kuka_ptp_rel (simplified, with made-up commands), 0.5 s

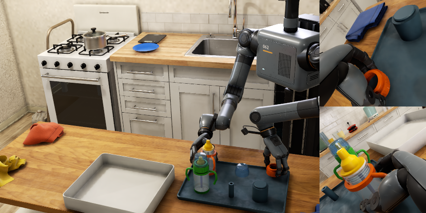R joints 16 7 -36 88 14 -25 75, 615 95 63, 16 90 -41, 98 -18 1, 52, tips 17 11 124, 27 79 125, 6 81 125, -15 76 121. L joints 53 71 -71 114 -128 102 -40, 433 290 41, 0 1 -100, -9 -100 -1, 50, tips 16 -9 124, 26 -75 124, 6 -76 124, -13 -41 59. Torso joints 690. Base. Camera 1520 1247 1021, -47 -77 -43, -84 54 -7

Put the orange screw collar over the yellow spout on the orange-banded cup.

R: PTP_REL {A1 -0.09, A2 -0.14, A3 -0.10, A4 -0.65, A5 -0.03, A6 0.63, A7 -0.18}
R: GRIP(37.8)
L: PTP_REL {A1 18.28, A2 -6.89, A3 -5.08, A4 -11.16, A5 18.44, A6 9.85, A7 10.51}
L: GRIP(35.4)
L: SET_ring({ring_x -0.1, ring_y -0.8, ring_z -1.7})
SET_torso({t1 4.4})
